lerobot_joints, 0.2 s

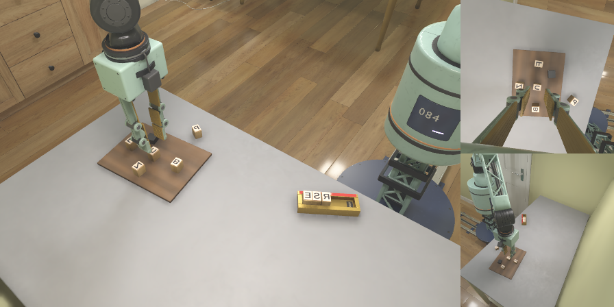R joints 36 49 86 1 46 -129, 744 -513 90, -1 2 -100, -100 -5 1, 41. Torso joints 157. Base. Camera 1120 47 730, -52 -43 -74, -62 78 -2
{"j1.pos": 35.8, "j2.pos": 48.9, "j3.pos": 86.0, "j4.pos": 0.6, "j5.pos": 46.1, "j6.pos": -129.3, "grip.pos": 23, "t1.pos": 157.4, "forward.pos": 0.0, "left.pos": 0.0, "turn_left.pos": 0.0}

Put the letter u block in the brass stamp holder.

{"j1.pos": 35.7, "j2.pos": 48.9, "j3.pos": 86.9, "j4.pos": -0.1, "j5.pos": 44.0, "j6.pos": -128.8, "grip.pos": 23, "t1.pos": 157.5, "forward.pos": 0.1, "left.pos": 0.0, "turn_left.pos": 0.0}
